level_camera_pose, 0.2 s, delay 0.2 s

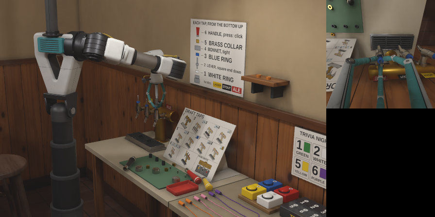R -40 627 2455, 1 99 10, -5 -10 99, 16, tips 0 -15 199, 12 7 199, -12 6 200. Base. Camera 882, 0 25 97, 100 0 0
R490657864501599510495490599016t500500500i500500500m500500500 B500500500

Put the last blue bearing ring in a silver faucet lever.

R490659864501599511495490599001t500504499i493496497m505497498
